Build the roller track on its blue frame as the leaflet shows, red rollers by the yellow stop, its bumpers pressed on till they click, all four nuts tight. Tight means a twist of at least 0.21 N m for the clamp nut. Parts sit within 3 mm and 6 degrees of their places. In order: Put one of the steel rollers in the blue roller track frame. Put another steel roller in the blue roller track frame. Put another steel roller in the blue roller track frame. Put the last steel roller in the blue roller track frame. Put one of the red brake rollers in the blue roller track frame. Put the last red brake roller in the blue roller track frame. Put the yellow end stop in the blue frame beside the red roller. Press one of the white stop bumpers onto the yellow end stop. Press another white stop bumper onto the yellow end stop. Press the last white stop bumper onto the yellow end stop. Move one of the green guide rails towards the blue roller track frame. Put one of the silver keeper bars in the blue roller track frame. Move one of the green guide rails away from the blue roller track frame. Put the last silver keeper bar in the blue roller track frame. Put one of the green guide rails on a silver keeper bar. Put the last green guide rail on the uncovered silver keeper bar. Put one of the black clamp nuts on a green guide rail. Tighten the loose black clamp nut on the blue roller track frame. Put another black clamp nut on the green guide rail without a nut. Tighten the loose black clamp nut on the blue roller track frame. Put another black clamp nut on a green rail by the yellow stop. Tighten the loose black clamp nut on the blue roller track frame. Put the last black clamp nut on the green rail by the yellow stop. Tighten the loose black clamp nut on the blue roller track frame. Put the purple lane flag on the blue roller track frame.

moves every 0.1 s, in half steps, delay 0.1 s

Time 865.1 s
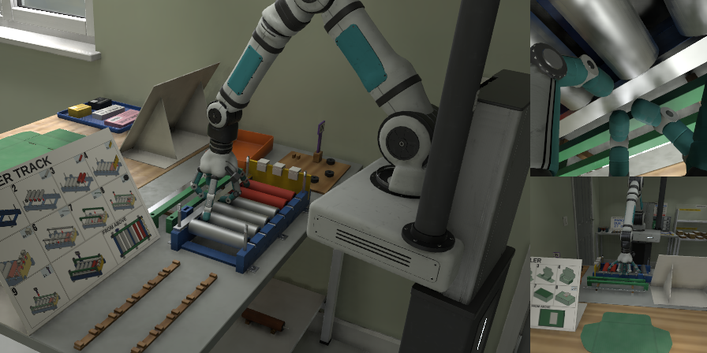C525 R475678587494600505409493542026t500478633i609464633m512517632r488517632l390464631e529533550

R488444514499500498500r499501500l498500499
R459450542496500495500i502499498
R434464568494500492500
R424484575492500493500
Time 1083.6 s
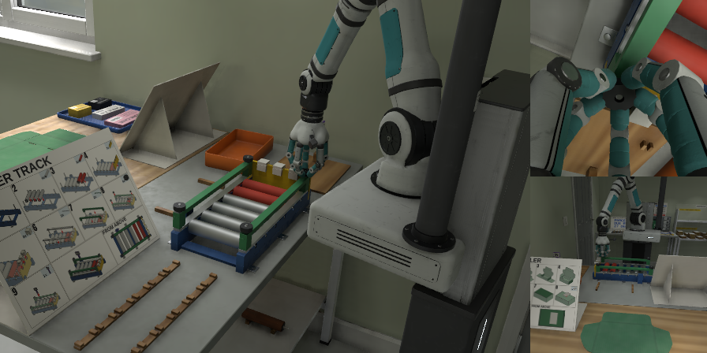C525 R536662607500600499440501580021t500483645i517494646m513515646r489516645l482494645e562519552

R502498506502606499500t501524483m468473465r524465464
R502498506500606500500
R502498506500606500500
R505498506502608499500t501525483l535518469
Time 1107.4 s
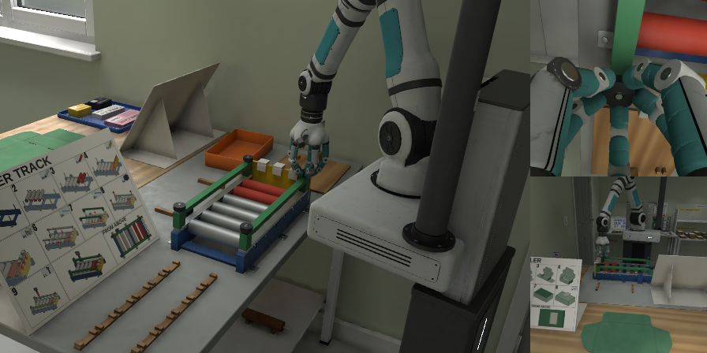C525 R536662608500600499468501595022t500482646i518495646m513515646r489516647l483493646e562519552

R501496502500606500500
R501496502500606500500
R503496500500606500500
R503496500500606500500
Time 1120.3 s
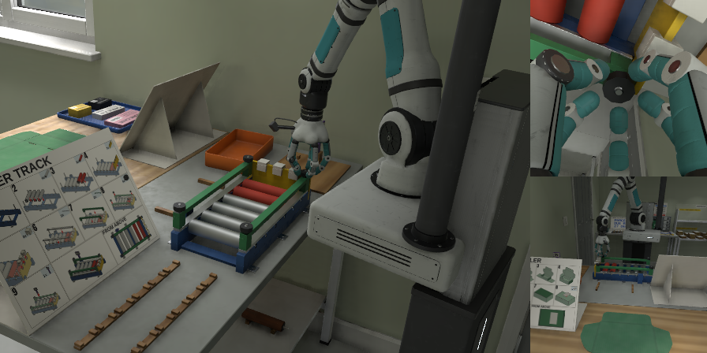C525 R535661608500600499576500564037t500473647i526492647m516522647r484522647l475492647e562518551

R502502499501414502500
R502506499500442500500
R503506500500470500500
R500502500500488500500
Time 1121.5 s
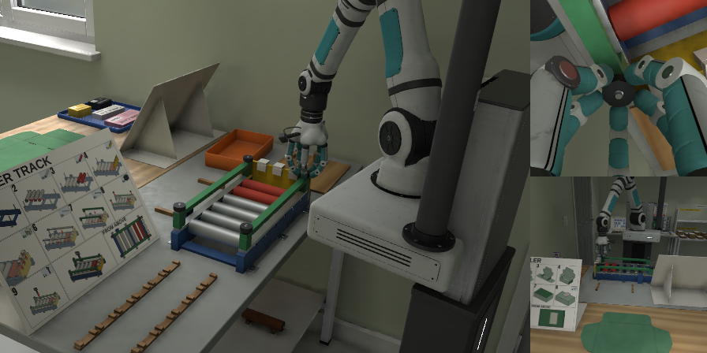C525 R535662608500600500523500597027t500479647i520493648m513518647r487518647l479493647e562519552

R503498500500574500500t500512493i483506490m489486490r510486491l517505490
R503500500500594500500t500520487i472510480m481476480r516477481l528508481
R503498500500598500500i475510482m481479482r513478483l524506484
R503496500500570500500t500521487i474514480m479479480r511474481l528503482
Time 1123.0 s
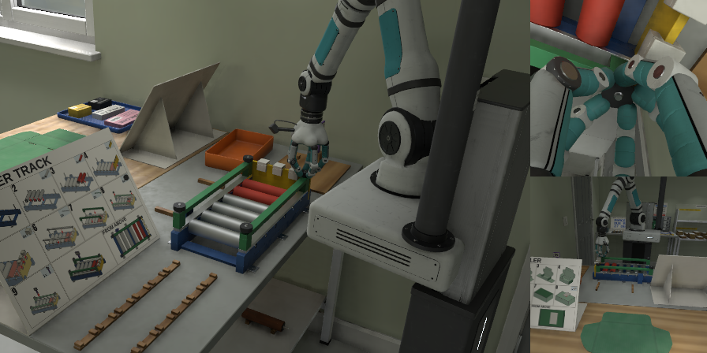C525 R535663608500600499583501555021t500482645i514488645m515511645r496519644l482499645e562519552

Rt501523485i475527475m472480476r505464476l536494475
R503488500t500508496i490508494m491493494r504489494l513500494
R503486500t500499500i500499500m501499500r501500500l500501500
R503486500m501500500r500501500
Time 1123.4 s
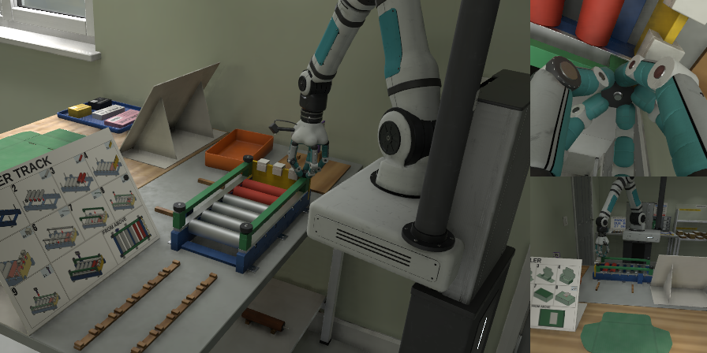C525 R535663608500600499583500555021t500481646i514488645m514511645r495518645l481498645e562519552

R503486500t500500499i500501499l500500499
Rt500501499i500501499m500501499r499500499l500500499
R502498499500502500500t500498500i503500500m502503500r498503500l498499500
R502494499t500494501i508500501m502507501r494504501l495496501
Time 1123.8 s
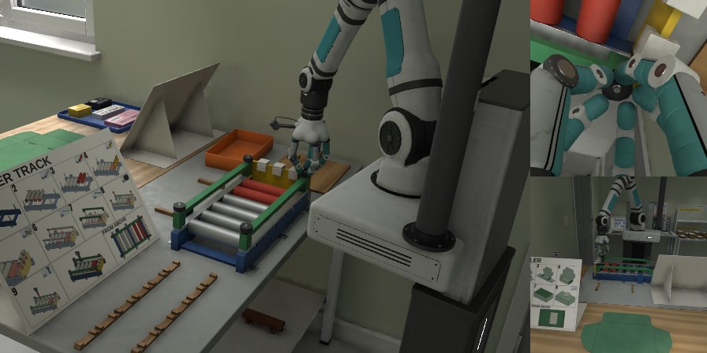C525 R536661608500600499584500554024t500480646i515487645m516511645r496519645l480499645e562518551

R502486499i509502501m501508501r492503501l495495501
R500474497t500496500i507503501m500507501r492501501l496495501
R502466499t500498500i505503501m499505501r494500501l497496501
R502470499
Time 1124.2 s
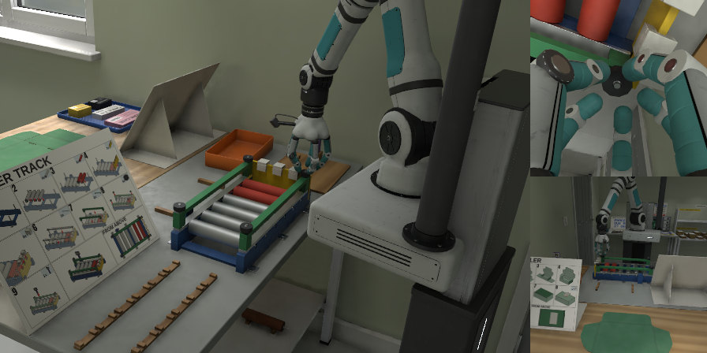C525 R536659608500600499585500553034t500474647i522488646m517518646r489522645l476495646e563517549

R502480499r498500501
R502488499i501501500m500501500
Rl500499500
hold
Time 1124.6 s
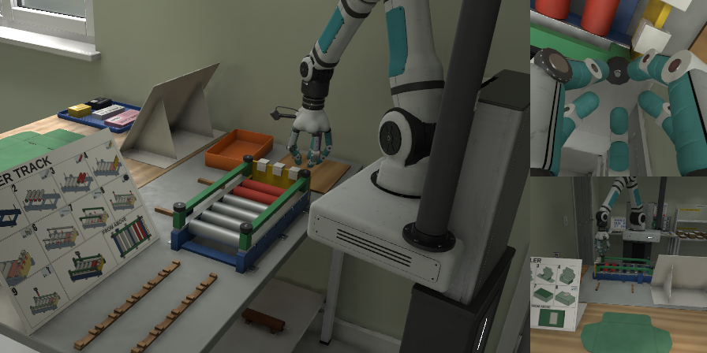C525 R536654608500600499585500553038t500473646i525491647m516521647r485522646l474492647e565516546

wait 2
R502500499
R500502497
R500504497
hold
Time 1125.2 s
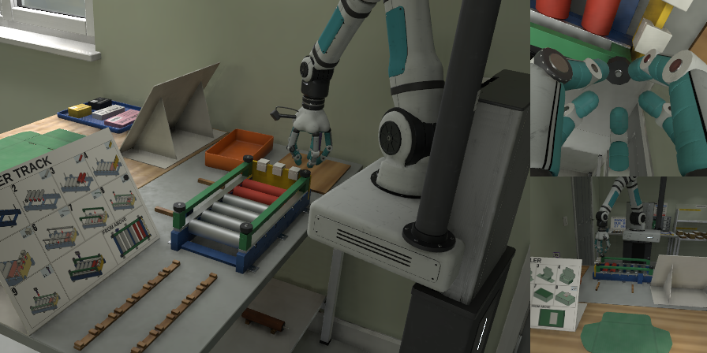C525 R536654608500600499585500553038t500473646i526492647m516522646r484522647l474491647e565516546

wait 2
Rt500498501i503499501m501502501r498501501l497499501
Rt500485504i520494505m508512504r491511504l480494505
Rt500467506i546485504m521529506r479529506l454485504
Rt500448501i565479494m530541501r470541501l435479493
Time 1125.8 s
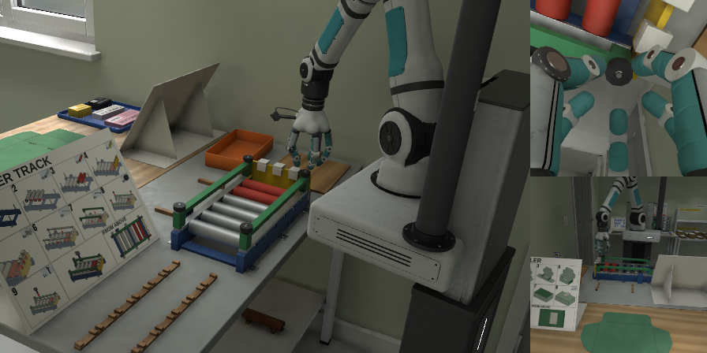C525 R536654608500600499585500553045t500469648i530490648m518525648r482524648l470490648e564516546

Rt500452496i567478479m529540496r471540496l433478479
hold
Rt500486496
Ri510497492l490497492
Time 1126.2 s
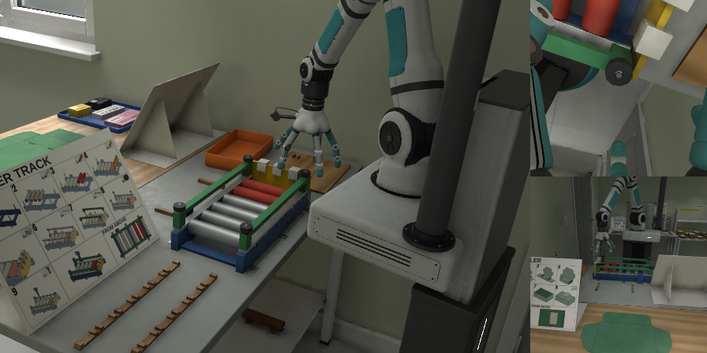C525 R536654608500600499585500553158t500412647i606465635m551570648r449570648l394465634e564516546

Rr499502499
Rt500500499
R501494502t500507500m499498500r501498500
R502484506502496499500t500510500m497495500r503495500
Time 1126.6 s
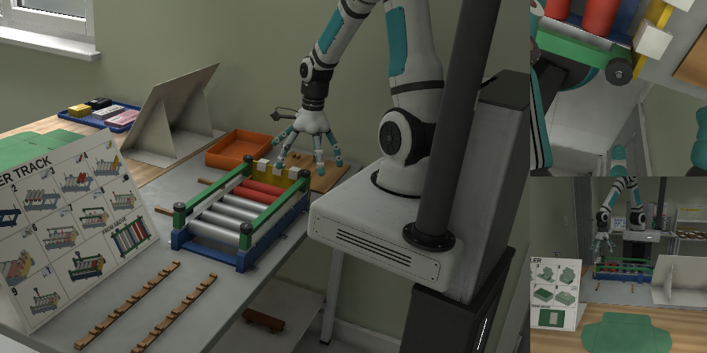C525 R536654608500600499585500553158t500410646i613464629m553572647r447573647l387463629e564516546

R506476521504488499500t500512500m495493500r505493500
R511472550506478498500t500510500m494492500r506492500
R518476578508464494500t500507500m494492499r506492499
R522488599513444490500t500505500m494492499r506492499
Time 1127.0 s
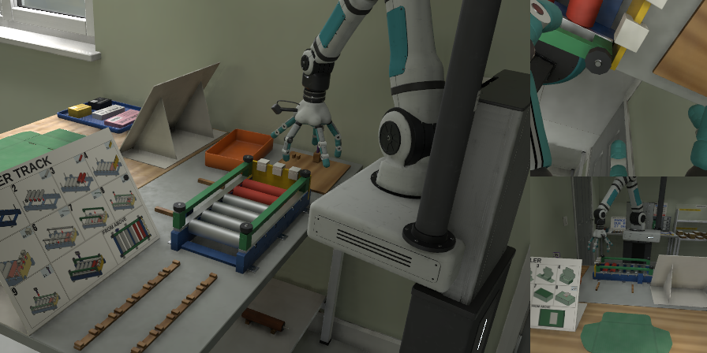C525 R537649615502600503577497563140t500424647i613464629m546564647r453564647l387463629e565516546

R523496607516428485500t500504500m494492500r506492500
R521498598517420479500t500505500m494492500r506492500
R518498585517418476500t500506500m493491500r507491500
R515498574517418474500t500507500m493491500r507491500
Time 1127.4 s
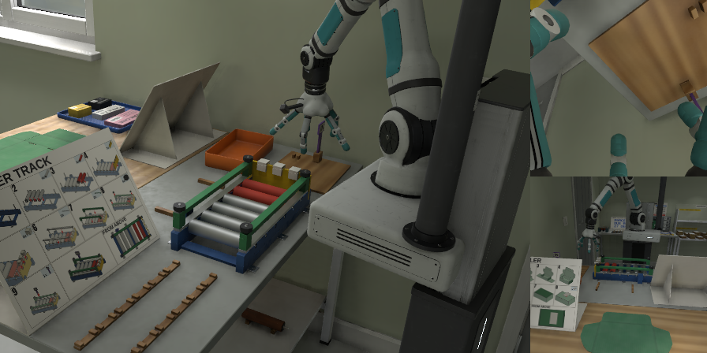C525 R541648637509598516533482593120t500430647i613464629m539554647r461554647l387463629e564520554

R514498570514418469500t500508500m493491500r507491500
R514500570511420466500t500508500m493491500r507491500
R514500573512422463500t500508500m493490500r507490500
R517500576509422460500t500508500m493490500r507490500
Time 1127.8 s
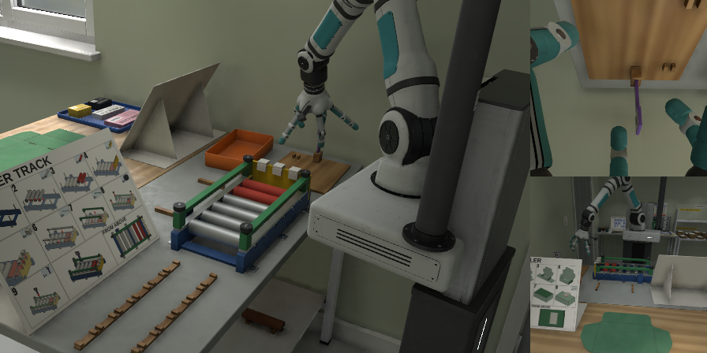C525 R544648654516593532470474592095t500440647i613464629m531543647r469543647l387463629e562523560

R517498583507424457500t500508500m493490500r507490500
R521498598505430455500t500509500m493490500r507490500
R522500605505438458500t500510500m493490500r507490500
R522502599505454468500t500511500m493490500r507490500
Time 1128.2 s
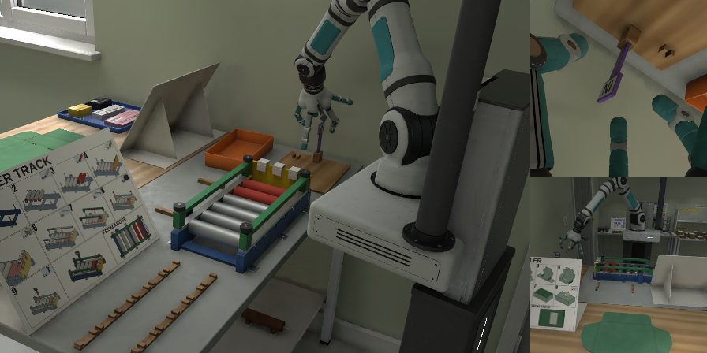C525 R548648674523585546421488561070t500450647i613464629m523532647r477532647l387463629e560530568

R518502580504470479500t500511500m493490500r507490500
R511506550503484488500t500511500m493490500r507490500
R506508523502492493500t500511500m493490500r507490500
R501504507t500511500m496495500r504495500
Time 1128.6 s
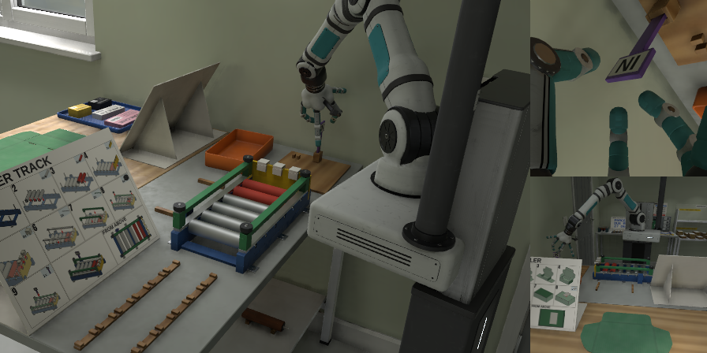C525 R551650689525581553410500543042t500463647i613464629m515521647r485521647l387463629e560538577

R500500500t500511499m496495499r504495499
Rt500511499
R500498497500500500500
Rt500509496i498500502m494491495r506491495l502500502
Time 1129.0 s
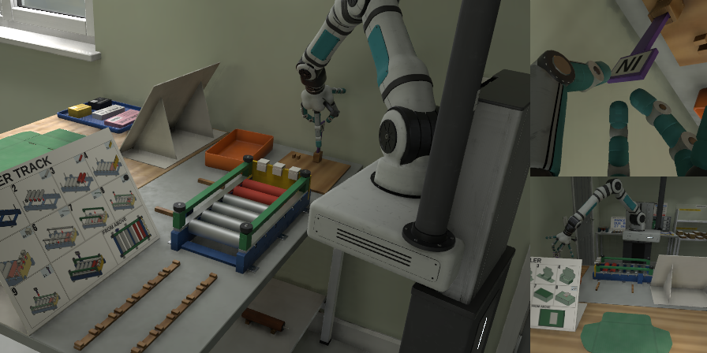C525 R551650690525581553410500543024t500477646i613464629m511515647r489515646l387463629e560539578

Rt500500501i500500499m500499500r500499500l501500500
Rt500501501m501501501r499501501
Rt500500502l499500499
Rt500506497i501500499m497497498r503496498l498500498
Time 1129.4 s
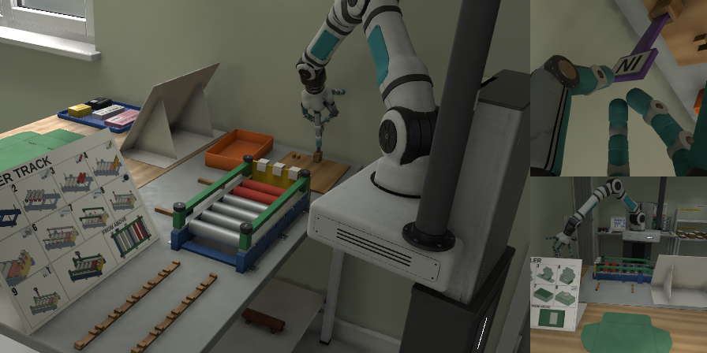C525 R551650690525581553410500543019t500480646i610464632m510513646r490513646l391464632e560539578

Rt500500501i503499497m500501500r500501500l496499497
Rt500500501i502499498
hold
R500496497
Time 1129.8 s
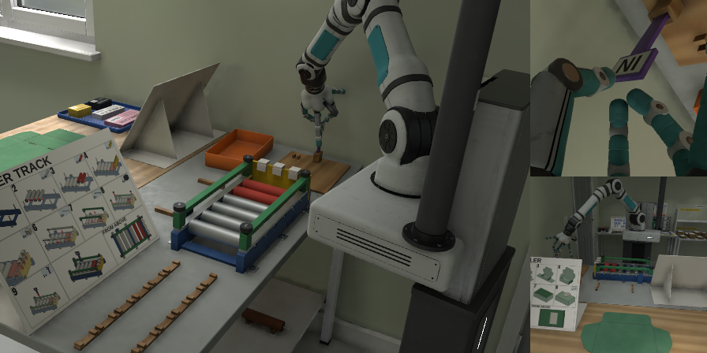C525 R551650690525581553410500543017t500482646i609465633m509513646r491513646l389464631e560539578

Ri504499496m501501501
hold
hold
R500506497
R500514497
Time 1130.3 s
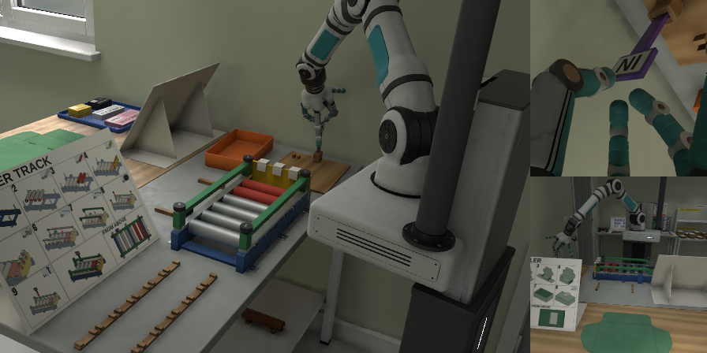C525 R551650690525581553410500543019t500482647i609465633m510515647r490514646l387464629e560539578

R500522497
R502528499500502500500
R502526499
R500522497
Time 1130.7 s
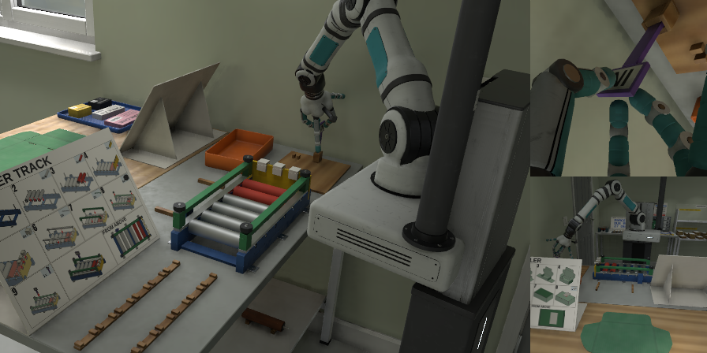C525 R551655690526581553410500543019t500482647i609465633m510515647r490514646l387464629e559541580

R499510498
hold
R500498497
hold
Rt500501500m499499500
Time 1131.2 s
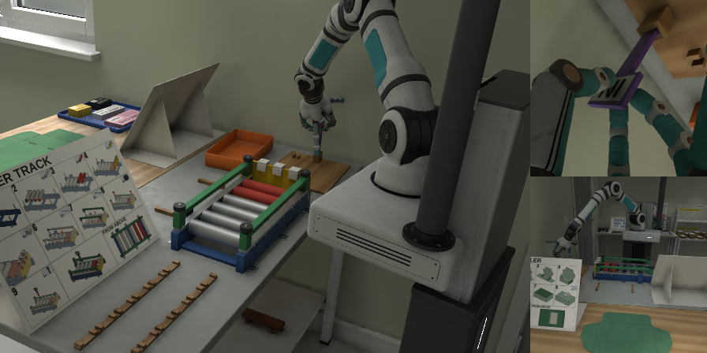C525 R551658690526581553410500544019t500482647i609465633m510515647r490514646l387464629e558543581

R502498499t500505500m497496500r502497501
Rt500505500m497495500
Rt500505500m497495500r503496500
Rt500505500m496495500r503495500
Rt500505500m496495500r503495500
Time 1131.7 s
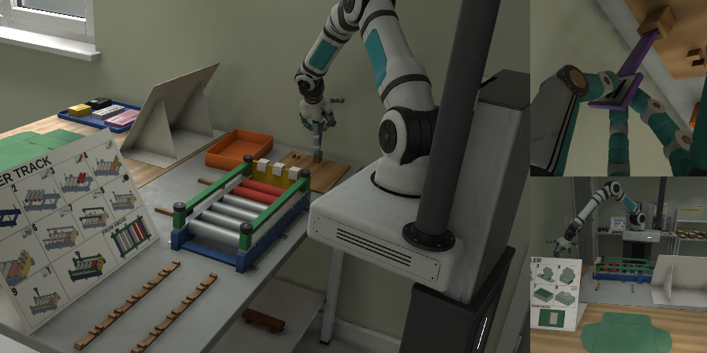C525 R551658690526581553410500544011t500487647i609465633m508511647r492512647l387464629e558543581

Rt500505500m495494501r504495500
Rt500501499m499499498r505494501
Rt500511493i503499497m493490492r507491493l502500502
Rt500523483i500500499m487482483r513483484l506502505
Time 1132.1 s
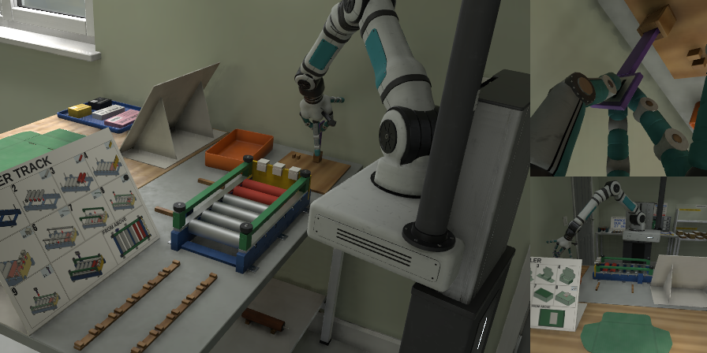C525 R551658690526581553410500544005t500489648i609465633m506508650r493509650l387464629e558543581

Rt500532474i497501502m481475476r518476474
Ri495501504m482476477r518477476l506502505
Rt500530476i496501503l506502505
Ri498501502r517477478l506502505
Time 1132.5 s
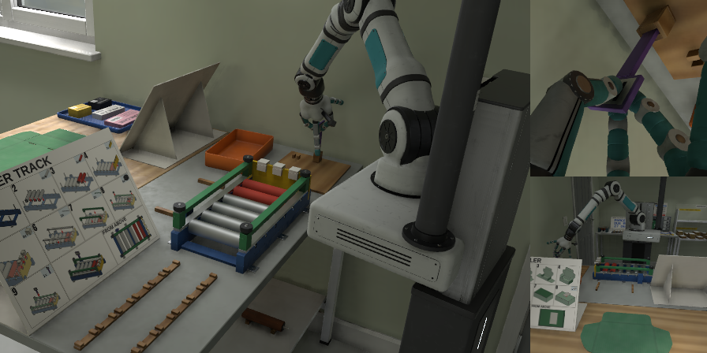C525 R551659690526581553410500544002t500492646i603466637m505507647r494507647l393465634e558543581

Ri499501501l506502504
Ri506498495l498499497
Rl494498494
Ri506498495l491497492
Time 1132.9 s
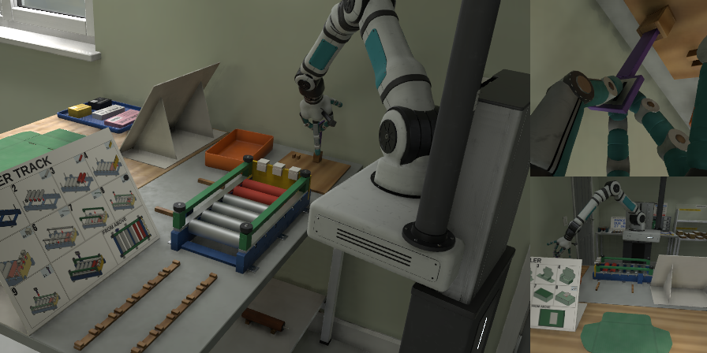C525 R551658690526581553410500544002t500492646i602467639m505507647r494507647l399467639e558543581

Ri506498495l492497493
Ri506498495
Ri506498495
Ri506498495
